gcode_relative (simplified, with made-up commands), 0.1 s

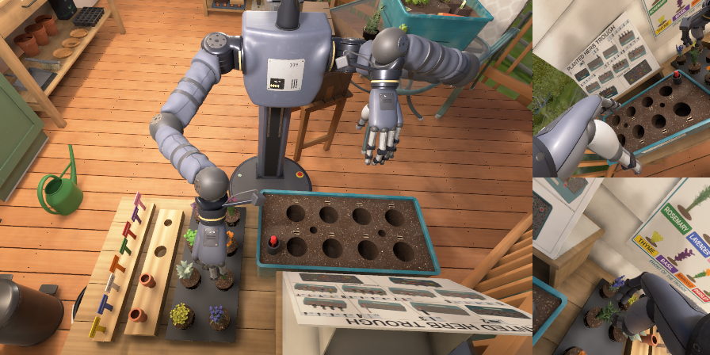R 720 -197 1012, 0 0 -100, 100 -7 0, 25, tips 15 27 124, 24 67 125, 6 67 125, -10 41 66, -21 40 60. L 484 169 1191, 0 0 -100, -100 0 0, 96, tips 15 12 123, 21 -106 124, 4 -106 125, -13 -107 122, -28 -104 102. Base. Camera 945 -121 1699, -57 5 -82, 4 100 4

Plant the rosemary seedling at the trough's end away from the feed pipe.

T1 G91 G1 X1.2 Y-1.6 Z0.0 A0.0 B0.0 C0.0 S24.8
